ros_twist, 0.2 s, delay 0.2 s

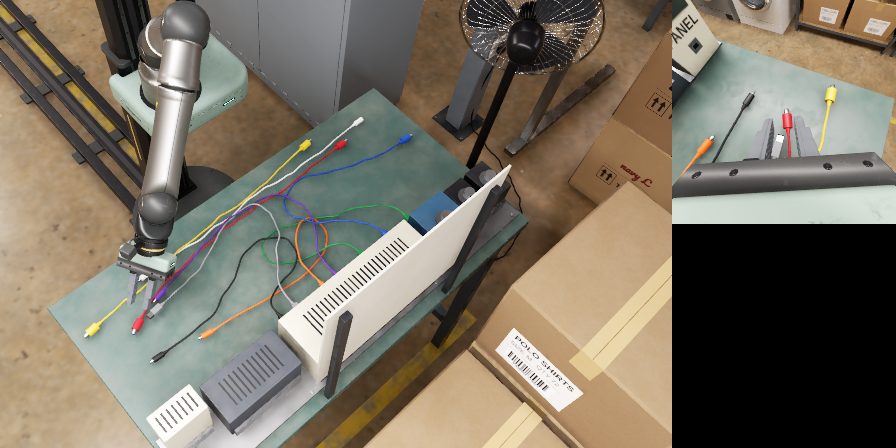R 527 -425 982, 32 -59 -74, -88 -48 0, 26. Camera 1180 -584 2336, -33 39 -86, 68 73 7

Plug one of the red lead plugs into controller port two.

twist: {linear: {x: 0.001, y: -0.003, z: -0.005}, angular: {x: 0.02, y: 0.00, z: -0.03}}
gripper: {position: 0.026}
